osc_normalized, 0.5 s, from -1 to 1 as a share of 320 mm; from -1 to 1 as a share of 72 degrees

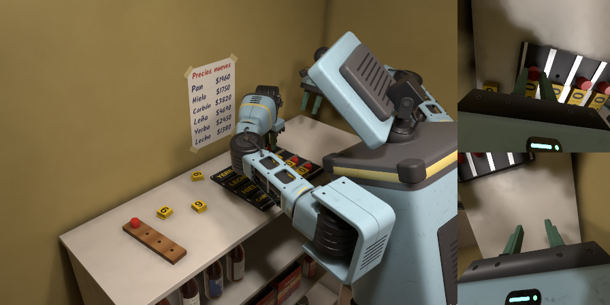R 614 -253 114, -5 34 -94, 99 13 0, 44. L 583 -27 44, 3 -14 -99, -99 -13 -1, 23. Base. Camera -335 820 766, 70 -50 -52, -59 -81 -1

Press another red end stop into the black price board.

[0.000, 0.000, 0.000, 0.000, 0.000, 0.000, 0.20, 0.000, 0.001, -0.054, 0.000, 0.000, 0.000, 0.76, 0.000, 0.000, 0.000]
